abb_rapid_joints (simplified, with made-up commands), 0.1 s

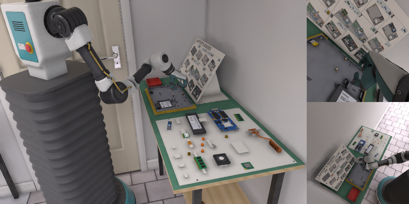R joints 7 18 97 -5 -74 39, 471 -390 69, 1 0 -100, 81 -59 0, 10, tips 18 29 107, 17 65 110, 6 43 75, -10 40 66, -22 39 59. Torso joints 436. Base. Camera -609 -1007 642, 71 53 -46, 56 -82 -7
MoveAbsJ [7.1,18.0,97.1,-4.6,-74.1,39.1], v10, fine, tool0;
g_MoveTo 10.0;
Set_thumb [18.0,29.3,106.9];
Set_index [17.4,65.4,109.6];
Set_middle [6.4,43.2,74.6];
Set_ring [-10.0,40.3,66.0];
Set_little [-21.5,39.0,59.1];
Set_torso [435.8];
Set_base [0.0,0.0,0.0];

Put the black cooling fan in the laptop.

g_MoveTo 49.1;
Set_thumb [18.0,1.4,124.0];
Set_index [19.8,95.9,125.4];
Set_middle [4.3,67.1,114.9];
Set_ring [-10.1,40.2,65.4];
Set_little [-21.2,39.2,58.7];
